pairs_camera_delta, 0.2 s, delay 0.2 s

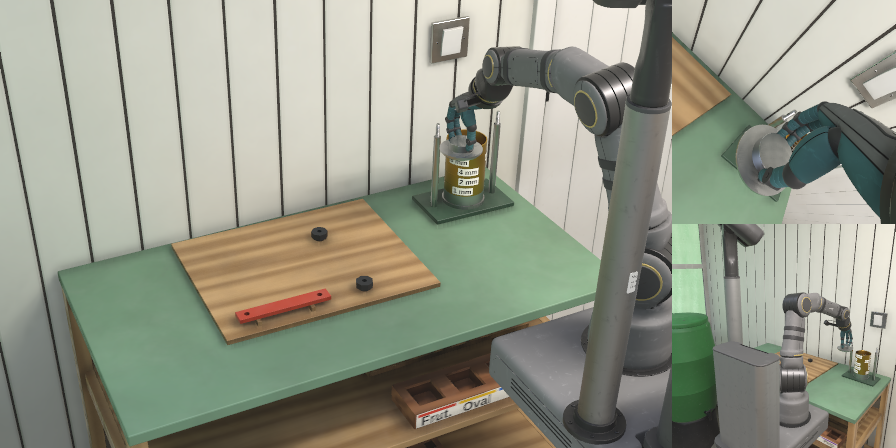R 235 -158 1935, 0 85 53, -40 -48 78, 41, tips 12 11 105, 18 66 106, 3 65 106. Base. Camera 1096, -1 -85 -53

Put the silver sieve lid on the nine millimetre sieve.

position x=+33 y=-42 z=+75 rotation rx=+0.1 ry=+0.1 rz=-0.1 grip=-15 thumb thumb_x=+1 thumb_y=+20 thumb_z=-4 index index_x=-1 index_y=-14 index_z=-2 middle middle_x=+1 middle_y=-7 middle_z=-1 | base forward=+0 left=+0 turn_left=+0.0
